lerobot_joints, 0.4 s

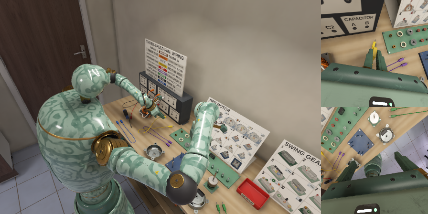R joints 149 74 -121 109 -118 129 -165, 401 -402 310, 0 1 -100, -47 -88 -1, 110. L joints 97 27 -105 106 63 -65 89, 565 36 115, 58 -28 -76, -42 -91 1, 11. Torso joints 307. Base. Camera -72 -697 932, 51 61 -60, 79 -62 4
{"right_j1.pos": 149.4, "right_j2.pos": 73.7, "right_j3.pos": -121.0, "right_j4.pos": 108.9, "right_j5.pos": -117.6, "right_j6.pos": 129.3, "right_j7.pos": -164.5, "right_grip.pos": 100, "left_j1.pos": 96.9, "left_j2.pos": 27.5, "left_j3.pos": -105.2, "left_j4.pos": 105.6, "left_j5.pos": 62.9, "left_j6.pos": -65.2, "left_j7.pos": 89.5, "left_grip.pos": 10, "t1.pos": 307.4, "forward.pos": 0.0, "left.pos": 0.0, "turn_left.pos": 0.0}

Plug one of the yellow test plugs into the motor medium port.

{"right_j1.pos": 149.5, "right_j2.pos": 73.6, "right_j3.pos": -121.0, "right_j4.pos": 108.9, "right_j5.pos": -117.6, "right_j6.pos": 129.4, "right_j7.pos": -164.5, "right_grip.pos": 100, "left_j1.pos": 105.5, "left_j2.pos": 41.1, "left_j3.pos": -105.3, "left_j4.pos": 118.9, "left_j5.pos": 70.9, "left_j6.pos": -72.5, "left_j7.pos": 94.2, "left_grip.pos": 0, "t1.pos": 307.1, "forward.pos": 0.0, "left.pos": 0.0, "turn_left.pos": 0.0}
